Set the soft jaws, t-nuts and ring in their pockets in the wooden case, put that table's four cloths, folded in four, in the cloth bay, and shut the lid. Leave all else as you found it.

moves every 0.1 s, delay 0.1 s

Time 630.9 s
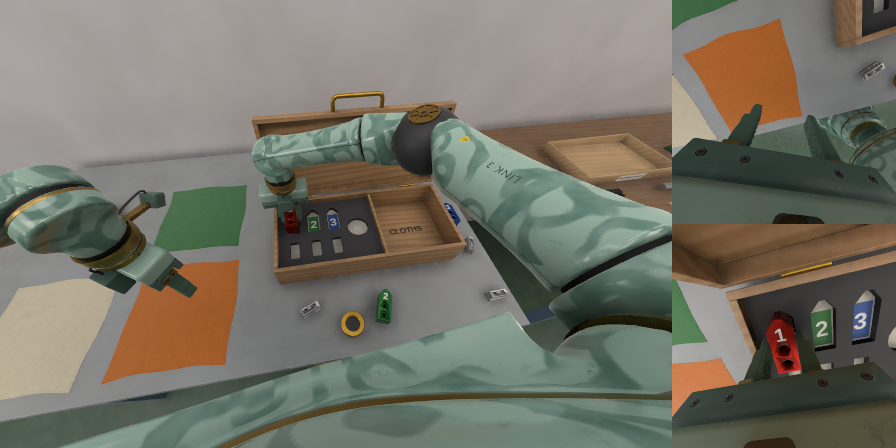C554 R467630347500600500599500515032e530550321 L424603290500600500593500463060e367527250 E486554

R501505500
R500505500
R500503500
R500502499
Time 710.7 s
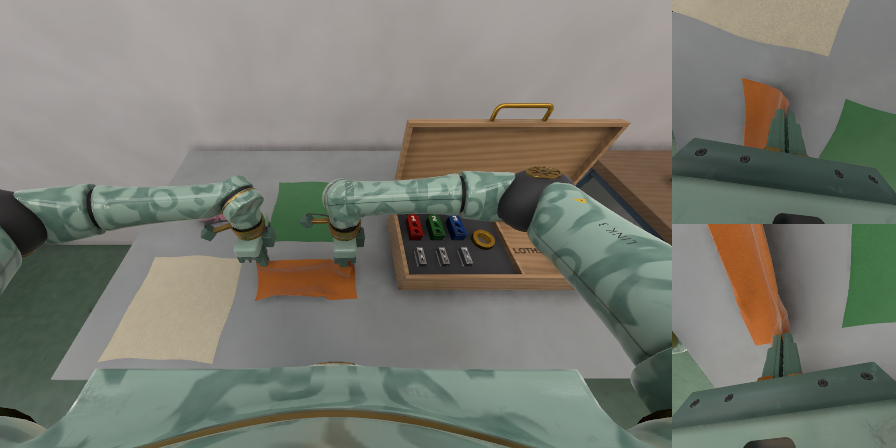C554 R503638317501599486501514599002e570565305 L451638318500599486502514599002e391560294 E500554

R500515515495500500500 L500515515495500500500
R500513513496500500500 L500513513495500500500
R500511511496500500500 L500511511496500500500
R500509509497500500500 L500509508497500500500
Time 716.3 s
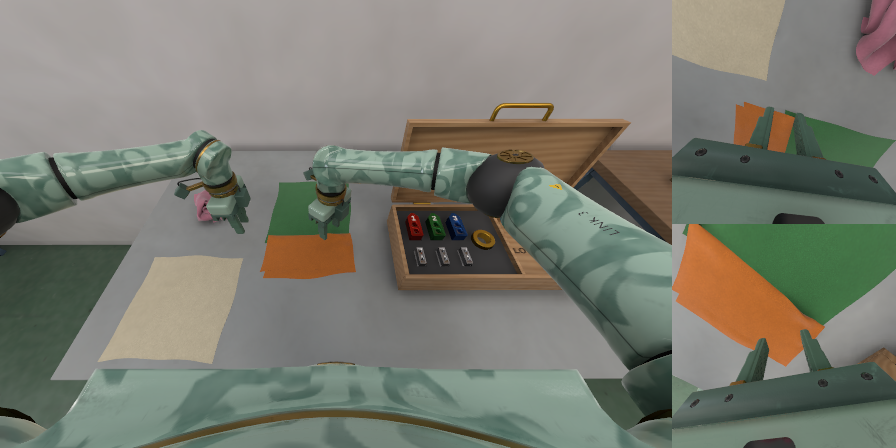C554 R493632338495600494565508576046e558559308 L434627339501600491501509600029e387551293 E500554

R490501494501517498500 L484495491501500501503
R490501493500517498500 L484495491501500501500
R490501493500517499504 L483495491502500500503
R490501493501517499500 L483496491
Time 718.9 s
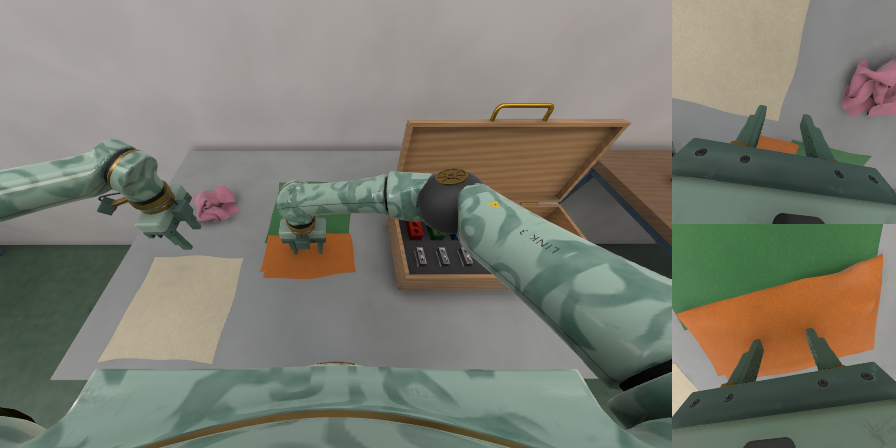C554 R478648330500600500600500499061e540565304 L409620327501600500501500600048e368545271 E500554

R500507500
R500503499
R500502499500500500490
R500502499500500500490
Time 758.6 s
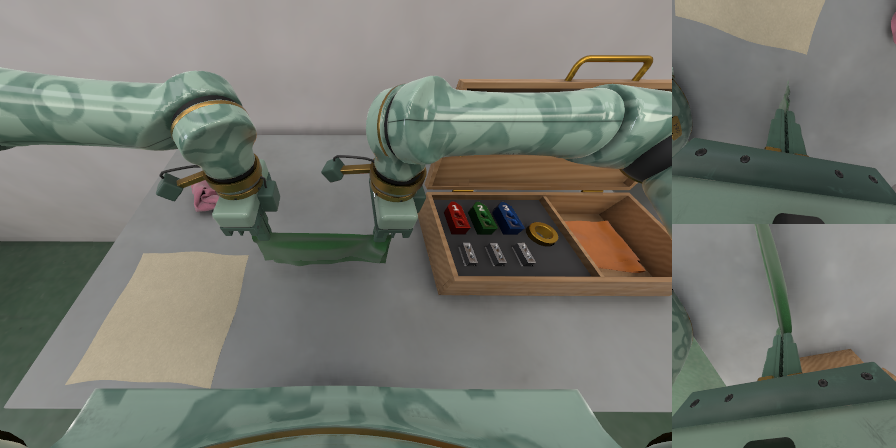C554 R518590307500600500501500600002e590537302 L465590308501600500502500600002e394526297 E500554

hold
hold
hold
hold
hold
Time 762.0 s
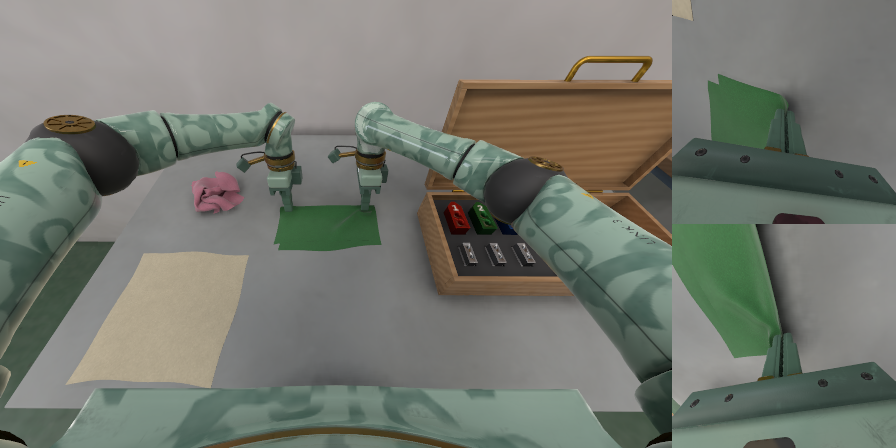C554 R518622350499598479502521598002e564560306 L466622351500598479501521598002e423547309 E500554

hold
hold
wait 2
R501500500500500500524 L500500500500500500524
hold
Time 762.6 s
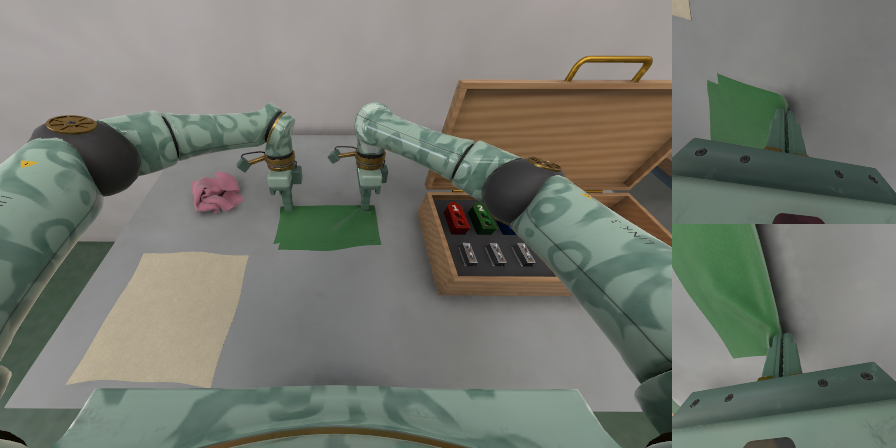C554 R518622350499598479502521598002e564560306 L466622351500598480501520598002e423547309 E500554

R500499499
L500499499
hold
hold
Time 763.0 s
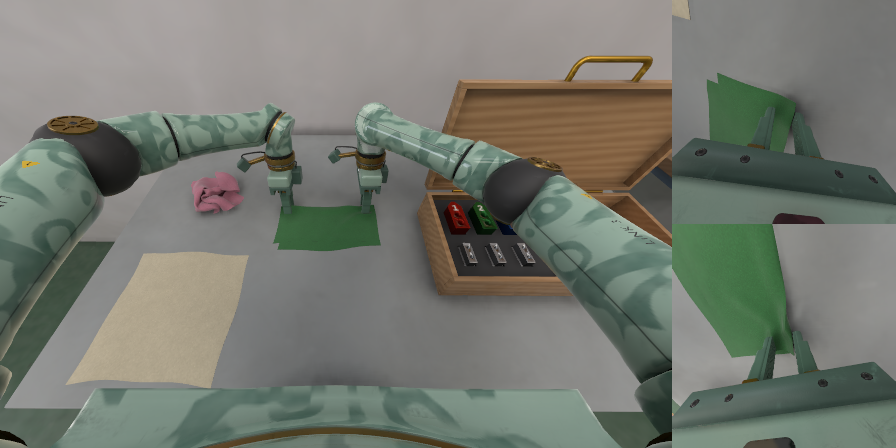C554 R519622350499598479502521598026e564560306 L466622351500598479501521598026e423547309 E500554

hold
hold
hold
R499500499
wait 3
R500495500 L500496500
R500490501 L500492501
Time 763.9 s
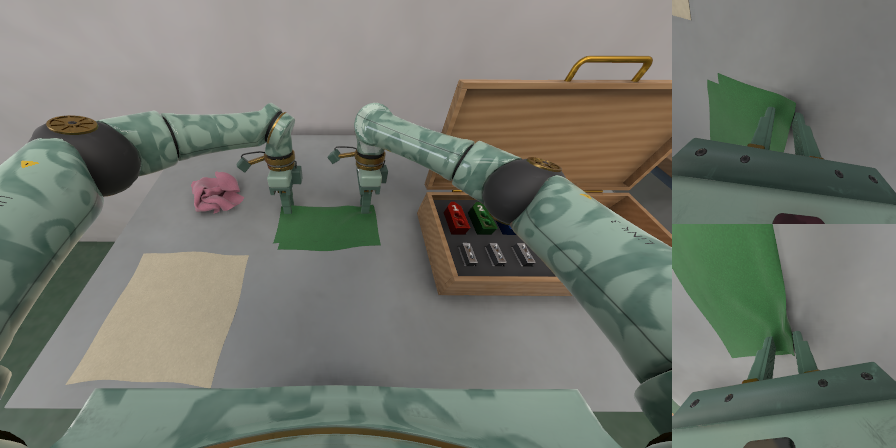C554 R518622350499598479502521598026e564560306 L466622351500598479501521598026e423546309 E500554

R500487502501500500500 L500489502
R500485502 L500488502501501500500
R499484501501498500500 L499486501
R498485500502496500505 L496485500501500500500
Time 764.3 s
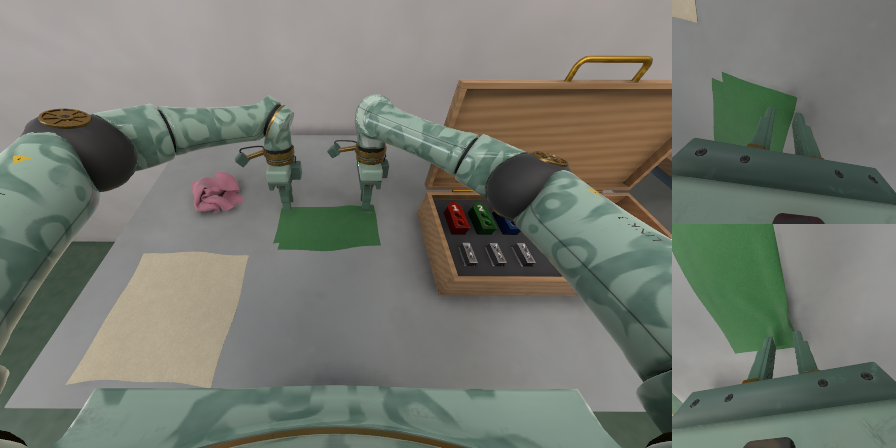C554 R518617351499598480502520598026e565557306 L466618352499598480502520598026e422543309 E500554

R496487498503491500500 L493484498502500500500
R495489497503486501505 L489483496503500500500
R494491495503483501500 L485483494503500500500
R493492494503483501504 L482484492504500500500
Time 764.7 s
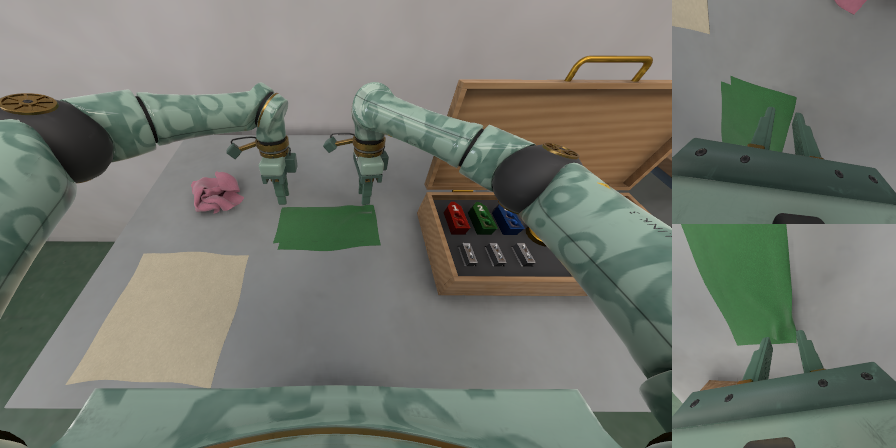C554 R517612351501599484486516598034e566555307 L462611351499599484502516599026e415539307 E500554

R492493494503483501500 L481485490504500500500
R492493494503483501504 L480485489504500500500
R492494493503483501500 L479485489504500500500
R492494494503483501503 L480486489503500500503
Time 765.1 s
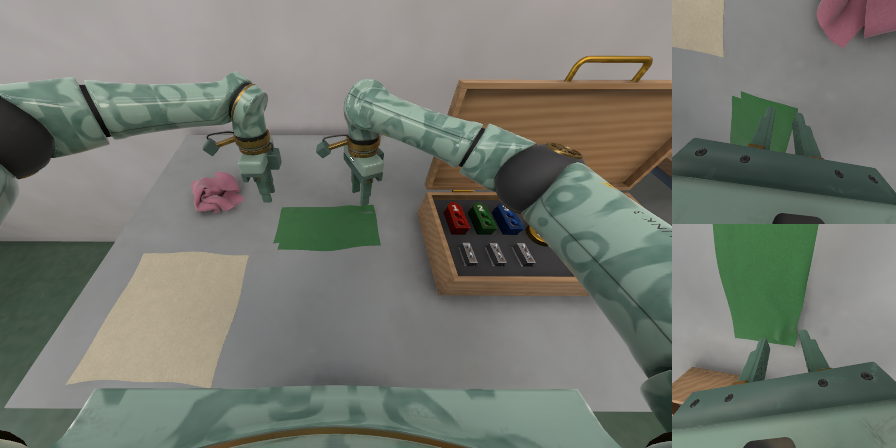C554 R514609349503599489465511593042e566555307 L455606348500599489502511599026e406535304 E500554

R491495494503483501500 L481489488502500500500
R491496494503483501500 L481492487502500500500
R491498494502483501500 L481495486
R490499493501483501504 L482496485501500500505
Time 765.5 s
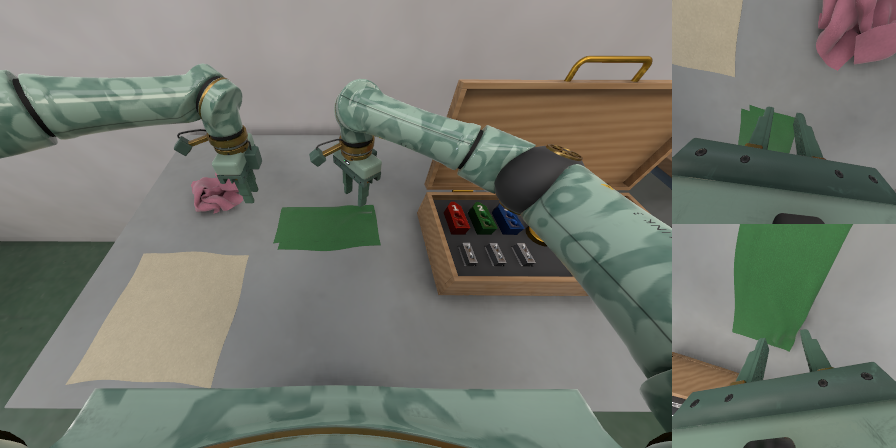C554 R510608346504600494443507582045e566556306 L447601343500600494502506600029e395532298 E500554

R489500493500483501500 L482497485
R489501494500483501500 L482497485501500500500
R489501494501483501500 L482497485
R489501494501482501504 L482497485501500501505
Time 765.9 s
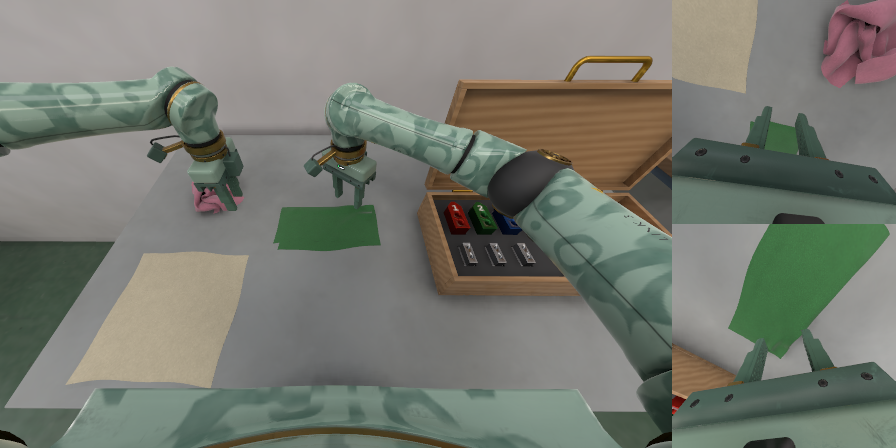C554 R505608344503600496422505563049e564558306 L438600336500600496502504600034e385531290 E500554

R489501494501482501500 L482497485
R489501494500483501500 L483497485501500500503
R489501494500483501500 L483497485
R489501494501483502504 L482498485501500500503
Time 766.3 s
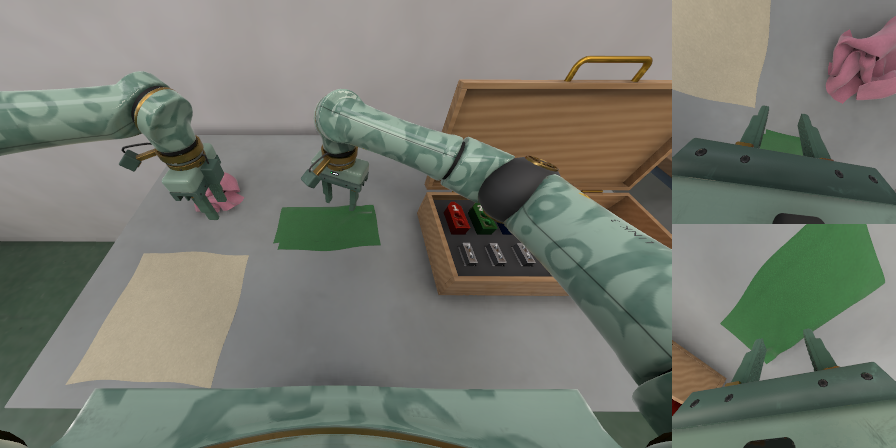C554 R501608342503600498410503543053e561560306 L432599331500600497502503600042e379530285 E500554

R489501494501483502500 L482498485
R490501494501483501500 L483497486501500500500
R491501494500484501500 L485497487
R491501495500486501500 L487498489501500501503
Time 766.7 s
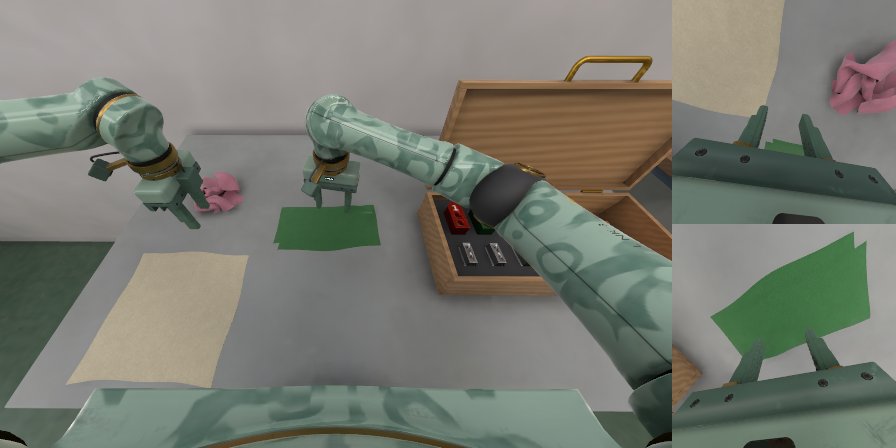C554 R496609339501600500401501516057e559563305 L423598325500600499502501600045e371531275 E500554

R493500496501489501500 L489498491
R495500497501492500503 L491498492500500500500
R497500498 L494499495
hold
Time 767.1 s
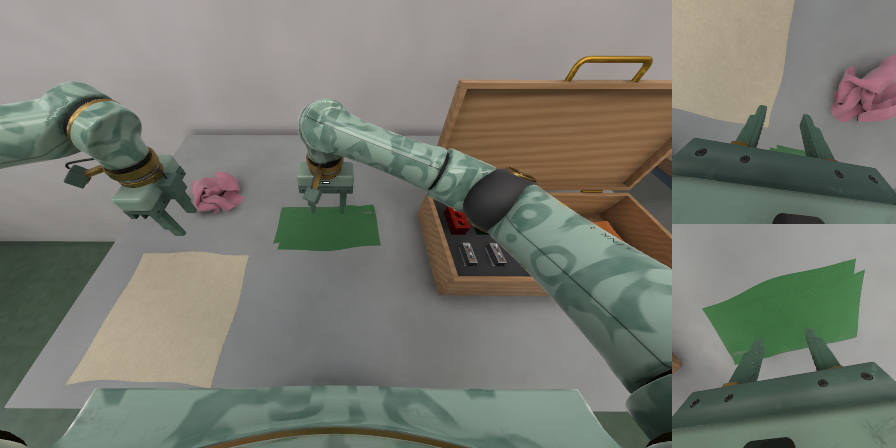C554 R493609338500600500400500502060e557563305 L419597321500600500502500600048e369531270 E500554

hold
hold
R500499499
hold
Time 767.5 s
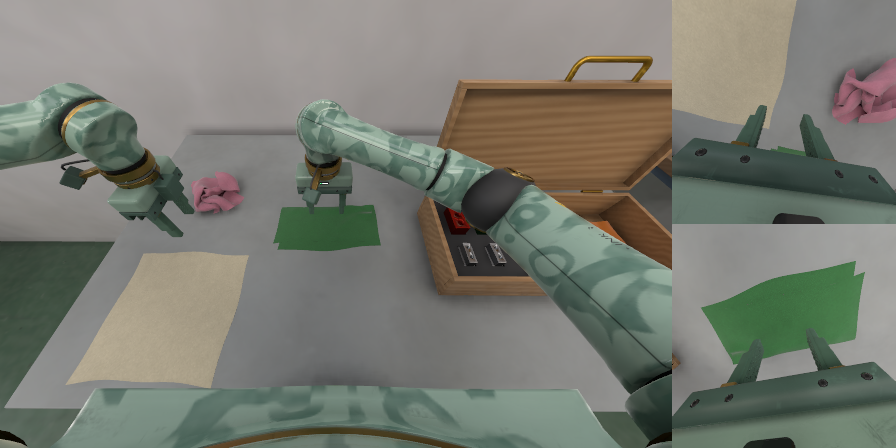C554 R493609338500600500400500502060e557564305 L418598321500600500502500600048e369531270 E500554

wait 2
R500509499
R500519499
R500528499
R499531499500500501500
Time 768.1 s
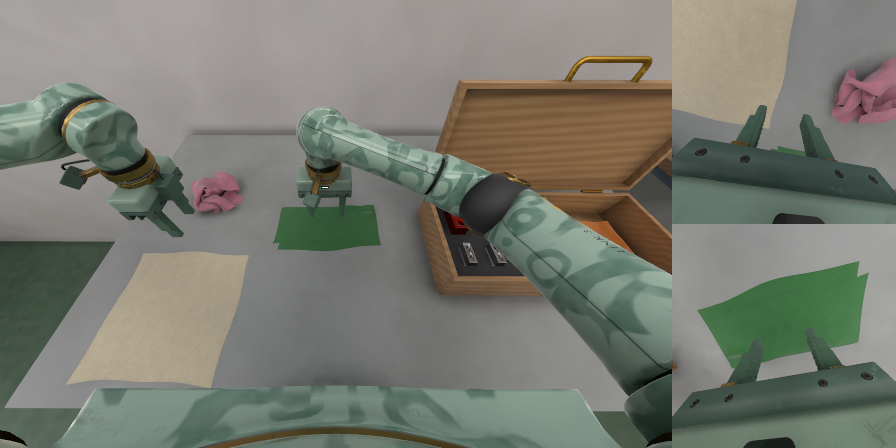C554 R493615338500600500400500502060e556568303 L418598321500600500502500600048e369531270 E500554

R499525499e497519492
R500515499
R501510500
R501507500500500500500
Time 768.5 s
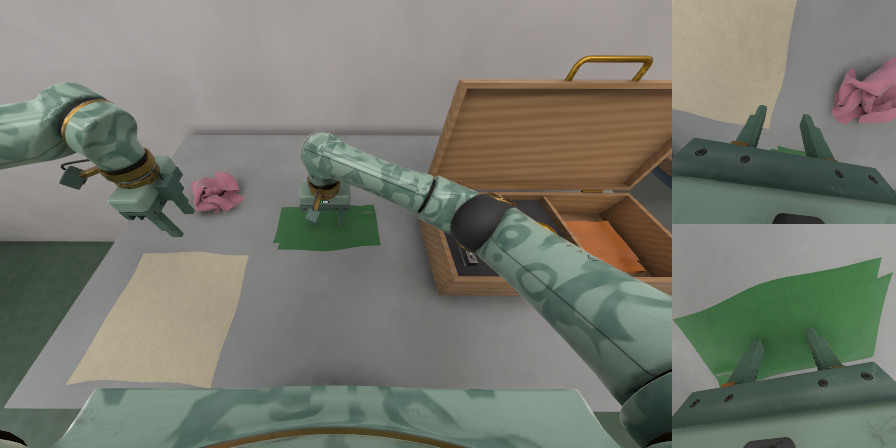C554 R492623337499600500400499502060e555573301 L418598321500600500502500600048e369531270 E500554

R500504500
R500502499500500500497
R500502499500500500496
hold
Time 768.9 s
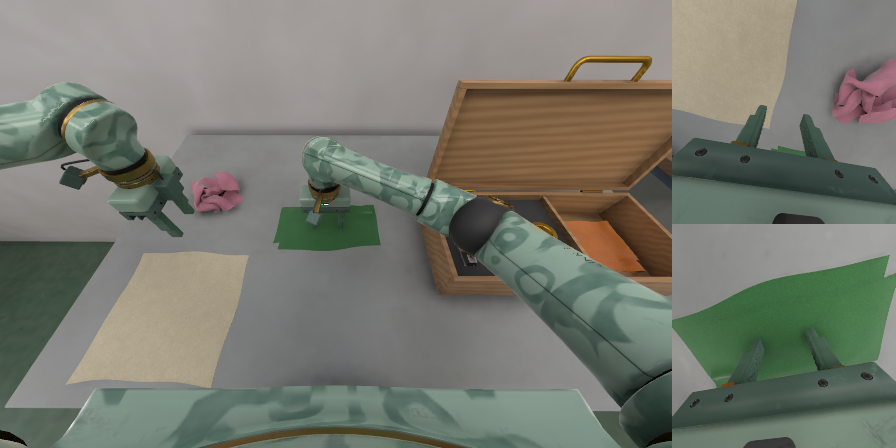C554 R493625338500600500400500502058e555574301 L418597321500600500502500600048e369531270 E500554

R500502500500499500496
hold
R501502500500500500500
hold
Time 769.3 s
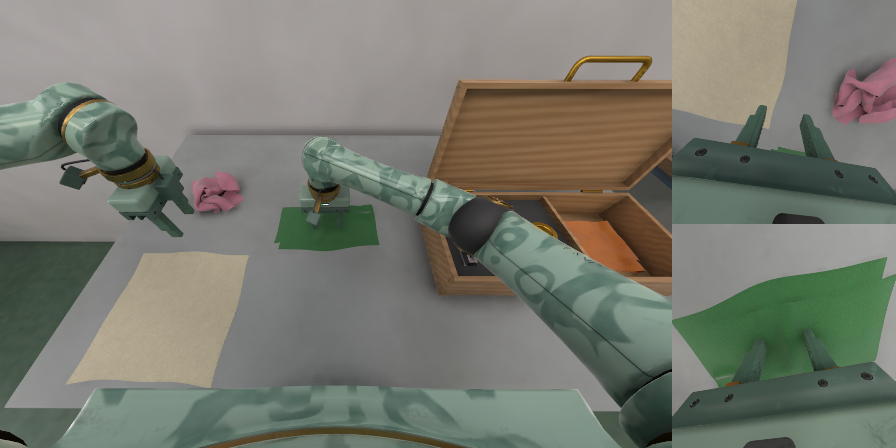C554 R493625338500600500400500501053e555574301 L418598321500600500502500600048e369531270 E500554

R501502500500500500494
hold
hold
hold
R500502499500500500493
